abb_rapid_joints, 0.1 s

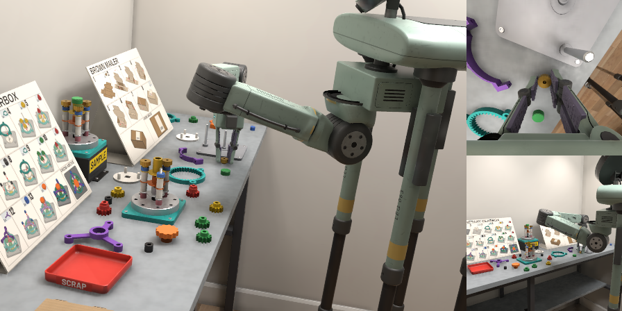R joints -2 107 87 123 74 83 -26, 417 -350 24, 0 0 -100, -100 8 0, 23. Torso joints 576. Base. Camera 951 1309 600, -30 -90 -31, -95 29 10
MoveAbsJ [-1.6,107.2,87.1,123.0,74.1,83.3,-26.2], vmax, fine, tool0;
g_MoveTo 23.2;
Set_torso [576.4];
Set_base [0.0,0.0,0.0];

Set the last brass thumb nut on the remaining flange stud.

MoveAbsJ [-1.8,107.9,85.9,122.6,72.8,84.1,-25.9], vmax, fine, tool0;
g_MoveTo 17.0;
